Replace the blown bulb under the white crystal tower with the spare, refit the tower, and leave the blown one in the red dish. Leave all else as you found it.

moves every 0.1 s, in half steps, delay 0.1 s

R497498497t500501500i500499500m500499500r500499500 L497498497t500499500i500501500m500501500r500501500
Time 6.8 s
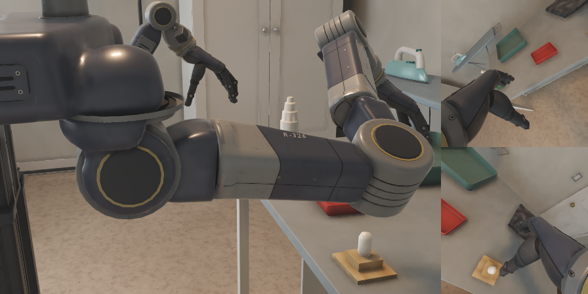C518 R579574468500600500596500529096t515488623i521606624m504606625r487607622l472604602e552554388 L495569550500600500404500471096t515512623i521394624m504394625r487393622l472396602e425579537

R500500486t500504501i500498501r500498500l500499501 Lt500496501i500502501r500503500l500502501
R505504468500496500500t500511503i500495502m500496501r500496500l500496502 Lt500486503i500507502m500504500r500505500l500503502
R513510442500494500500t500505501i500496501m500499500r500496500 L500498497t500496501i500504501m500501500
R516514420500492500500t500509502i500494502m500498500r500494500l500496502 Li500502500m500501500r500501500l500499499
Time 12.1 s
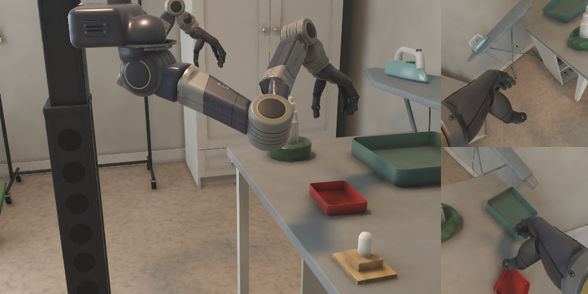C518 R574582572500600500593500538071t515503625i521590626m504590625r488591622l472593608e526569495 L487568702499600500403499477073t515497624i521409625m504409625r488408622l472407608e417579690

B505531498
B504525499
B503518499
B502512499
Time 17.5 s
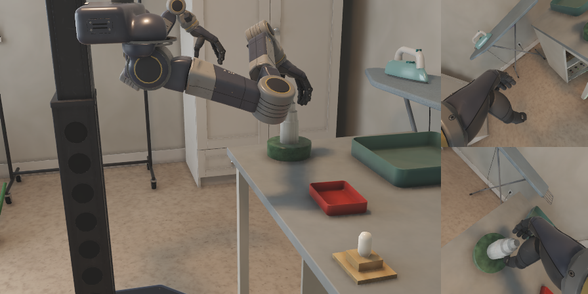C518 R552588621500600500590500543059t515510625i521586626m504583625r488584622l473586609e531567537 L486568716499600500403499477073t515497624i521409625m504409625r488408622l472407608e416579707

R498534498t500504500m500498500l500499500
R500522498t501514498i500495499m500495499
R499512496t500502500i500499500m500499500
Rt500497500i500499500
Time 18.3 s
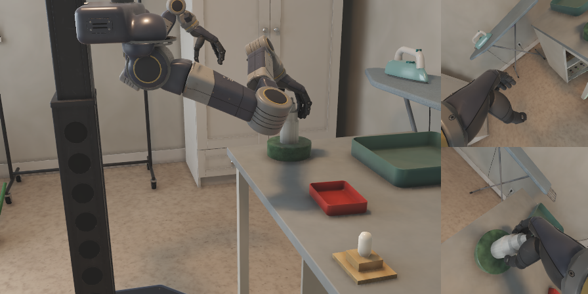C518 R552597621500600500590500543053t515513624i521581626m504581625r488582622l473583609e529572535 L486568716499600500403499477073t515497624i521409625m504409625r488408622l472407608e416579707

Rt500501500i500499500m500499500r500495500
Rt501513498i500493499m500497499l500498500
Rt502526494i500485498m500493498
Rt503534490i500481497m500489497
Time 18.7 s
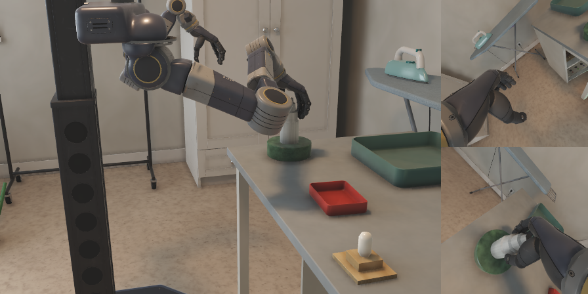C518 R552597621500600500590500543049t515516624i521581625m504580626r488576622l472577609e529572535 L486568716499600500403499477073t515497624i521409625m504409625r488408622l472407608e416579707

hold
Rt503533490i499480496m500487497r500498500l500498500
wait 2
R500488498
R500476498
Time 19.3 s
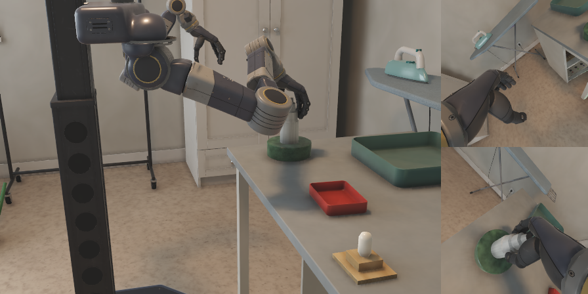C518 R552597621500600500590500543045t515519624i521580625m504579625r488573622l472575609e529572535 L486568716499600500403499477073t515497624i521409625m504409625r488408622l472407608e416579707

R500458498
R498444498e513466506
R496426499
R500416498
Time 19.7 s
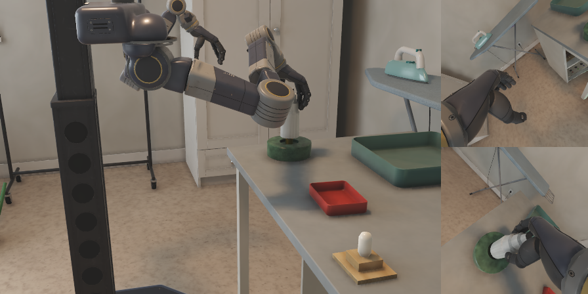C518 R552588621500600500590500543045t516519624i521579625m504579625r488573622l472575609e531568536 L487568716499600500403499477073t515497624i521409625m504409625r488408622l472407608e416579707

R518422497500506500500
R538436498500512500500
R565466500500518500500e506468513
R587496501502524500500e503482518
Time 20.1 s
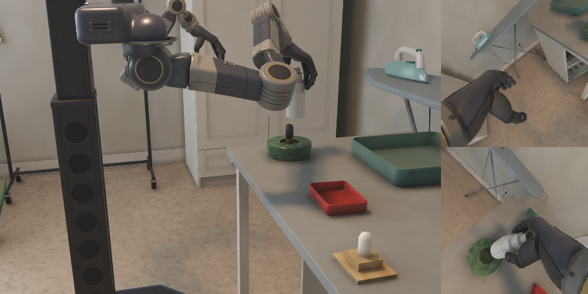C518 R558573621500600500593500537045t516519624i521579625m504579625r488573622l472575609e533559541 L486568716500600500403499477073t515497624i521409625m504409625r488408622l472407608e416579707

R597510501500526498500t502532491e501486520
R595514502500526498500e500486528
R583530499502530498500e499498531
R565550500502532498500e495514531
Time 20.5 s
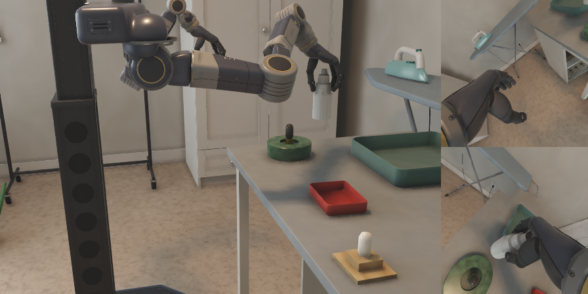C518 R579576622499600500598501518045t516519624i521579625m504580625r488573622l472575609e534555545 L487568716499600500403499477073t515497624i521409625m504409625r488408622l472407608e416579707

R538568498500528498500e494524525
R514578498500524498500e492532515
R502578498500522498500e492534511 L497498496
R498570498500516498500
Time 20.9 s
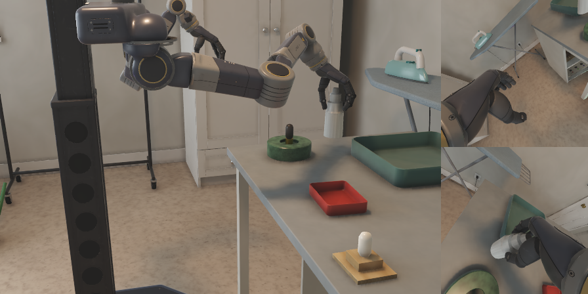C518 R587592622499600500600501497045t516519624i521579625m503579626r488573622l472575609e533559551 L487568716499600500403499477073t515497624i521409625m504409625r488408622l472407608e416579707

R498554498500510498500
R498540498
R497526496t501532490m501486496
R497516496t500524494i499485498m501490498
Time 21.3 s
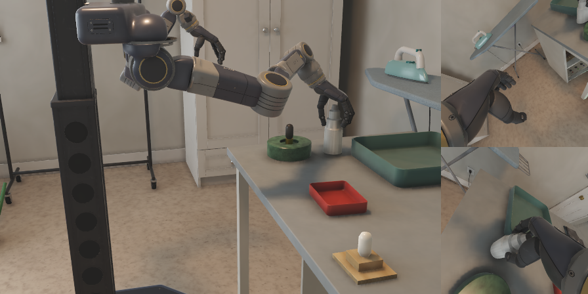C518 R587604622500600500600500491045t516519624i521579625m503579626r488573622l472575609e531566552 L487568716499600500403499477073t515497624i521409625m504409625r488408622l472407608e416579708

R497506496t500508499i500495500m500496500
Rt501499500i500501500m500501500r500501500l500501500
Rt501498500i500502500m500502500r500503500l500503500
Rt501497500i500503500m500503500r500504500l500504500
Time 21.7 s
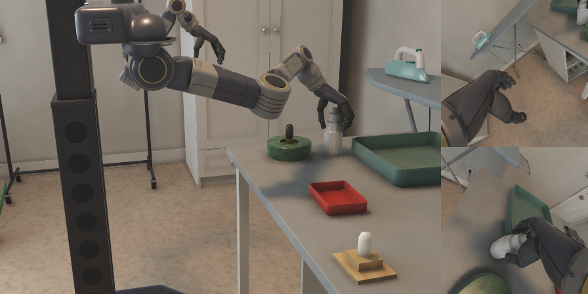C518 R587606622500600500600500491048t515517625i522581625m503581626r488573622l472575609e531567552 L486568716500600500403499477073t515497624i521409625m504409625r488408622l472407608e416579707

Rt501496500i500504500m500504500r500505500l500505500
Rt500490500i500507500m500507500r500509500l501508500
Rt500493500i500504500m500504500r500508500l501506500
Ri499500500m501500500
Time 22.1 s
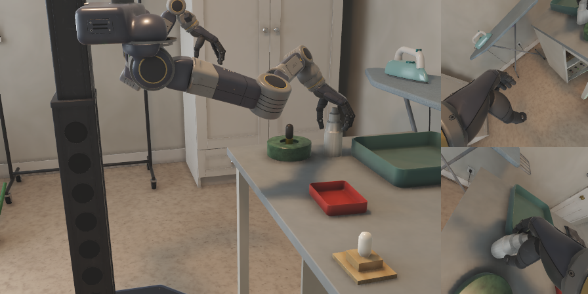C518 R587606622500600500600500491061t515511625i522587625m503587626r488581622l473583609e531567552 L486568716499600500403499477073t515497624i521409625m504409625r488408622l472407608e416579708

Ri500497500m501497500l500503500
R500498498i500497500
Rt500501500m500498499
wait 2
R498480498502506500500
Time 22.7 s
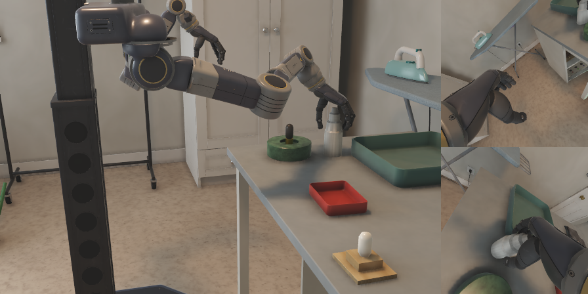C518 R587606622500600500600500491060t515509625i521584625m504584625r488585622l473587609e531567552 L486568716499600500403499477073t515497624i521409625m504409625r488408622l472407608e416579708

R498460498502512500500
R497436496500520500500
R495420497500526500500t500501500i500499500l500499500e507444533
R486416498500530500500e503444536
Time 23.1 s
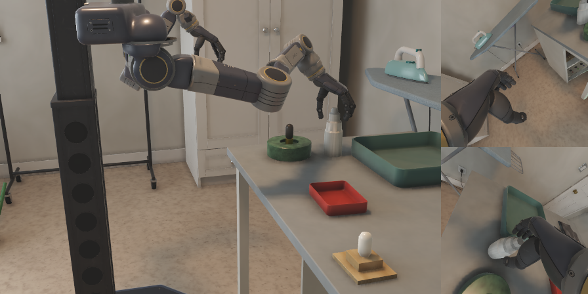C518 R587598622500600500598500482060t515509625i521584625m504584625r488585622l473587609e531563554 L486568716499600500403499477073t515497624i521409625m504409625r488408622l472407608e416579708

R471428496500532500500t500503500i500497500m500497500r500497500l500497500
R443460495500534500500t500508500i500496500m500498500
R418488494498534500500t500503500m500497500l500497500
R412512495498530500500t500505500i500497500r500497500l500497500e493516517
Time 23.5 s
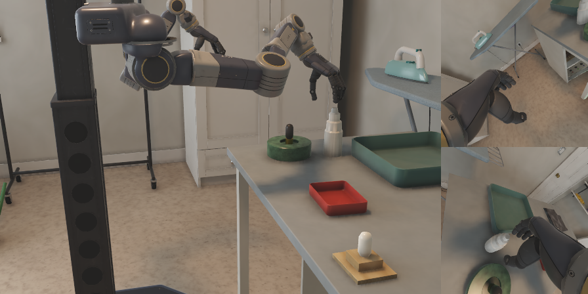C518 R578584622500600501590500456052t515514625i521581625m504582625r488582622l473584609e531555561 L486568716499600500403499477073t515497624i521409625m504409625r488408622l472407608e416579708

R419522498500528500500t501515497i499491499m500494499r500495500l500495500e502476502
R427538497500528502500t499500500i500499500m500500501e507450493
R436554492498530502500t500510499i500494500m500496500r500496500l500497500e503462504
R448554494500526502500t499495501i500501501e499480506
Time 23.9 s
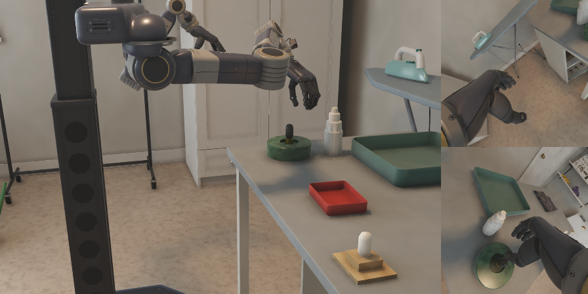C518 R561590621501600500578500437041t516521624i521576625m504579625r488578622l473579609e531551561 L486568716499600500403499477073t515497624i521409625m504409625r488408622l472407608e416579708

R461542496500518502500t500503500i500497500m500499500e498492510
R473526496500510502500t500495500i500501500m500498500e498500510
R483516497500506502500e499498504
R491508497e499498506
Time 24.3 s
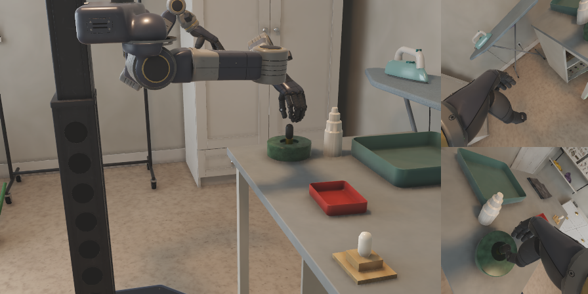C518 R553598621500600500570500428040t515521624i521574625m504577625r488576622l473578609e531549563 L486568716499600500403499477073t515497624i521409625m504409625r488408622l472407608e416579707

hold
hold
R500500498500502500500i500499500r500499500l500499500
R500506498500516500500t500503500i500498500e496490513
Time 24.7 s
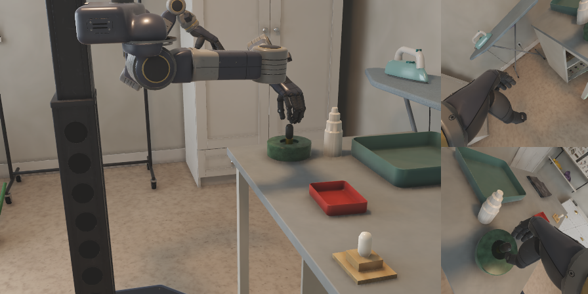C518 R553599621500600500569500427042t515518624i521575625m504575625r488576622l473578609e531549563 L486568716499600500403499477073t515497624i521409625m504409625r488408622l472407608e416579707

R498512498500530500500t500508499i500496499m500498499r500497500l500497500e492484528
R498516500500532500500t500501500i500499500m500499500e490490530
R500522498500526500500t500506500i500496500m500498500r500495500l500495500e492502526
R500532498500516500500t500501501m500496501e494502513
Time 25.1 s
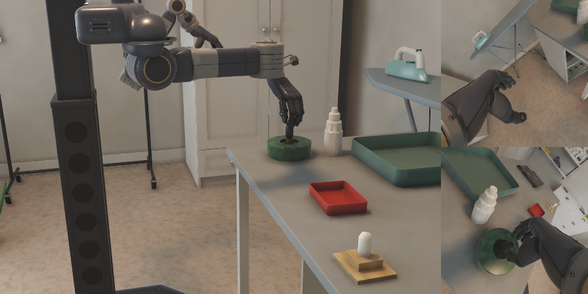C518 R553602621500600500553500415036t515522624i521573625m504574625r488573622l473576609e530547567 L486568716500600500403499477073t515497624i521409625m504409625r488408622l472407608e416579708

R499538496l500496500e497500507
R498528498t500498500i500500501m500499500l500498500e497500505
R498514498t500505499i500497499m500499499e498494502
R498508498t499500500i500499500m500499500
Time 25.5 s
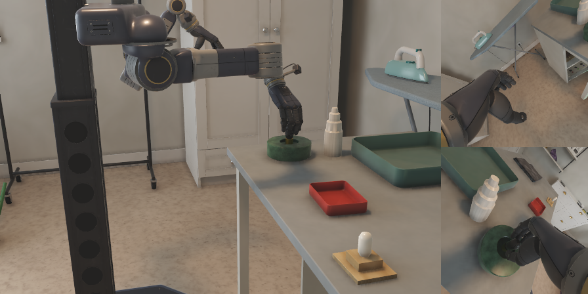C518 R553609621500600500549500413032t515524624i521570626m504571625r488570622l473571609e529547569 L487568716499600500403499477073t515497624i521409625m504409625r488408622l472407608e417579708

Rt500506499i500496499m500498500
Rt501510498i500495499m500496500
R499498496t500501500i500498500m500497500r500497500l500497500
Rt500501501i500497500m500495500r500495500l500495500
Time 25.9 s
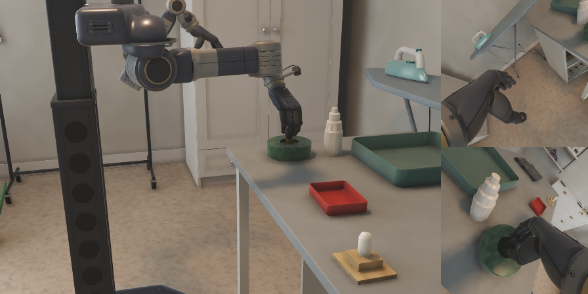C518 R553610621500600500549500413021t516530623i521566625m504568625r488570622l473571609e529546570 L486568716500600500403499477073t515497624i521409625m504409625r488408622l472407608e417579708

Rt499495501i500502500m500496500
Ri500502500m500495500r500495500l500495500
Rt500502500i500499500m500500499r500495500l500496500
Rt501510498i500495499m500499499
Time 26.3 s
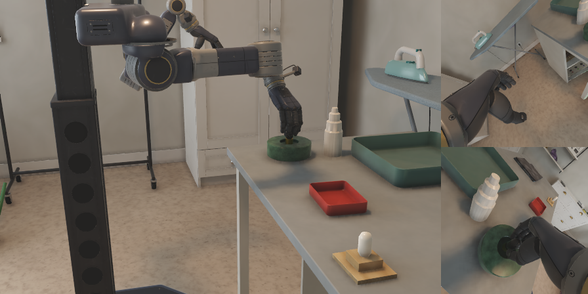C518 R553610621500600500549500413024t515526624i521567625m504564625r488564622l472565609e529546570 L486568716499600500403499477073t515497624i521409625m504409625r488408622l472407608e417579708

Rt501516496i500492498m500498498l500498500
Rm500497499
Rt501509497i500495499r500499500
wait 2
R499498496500490500500t500509498
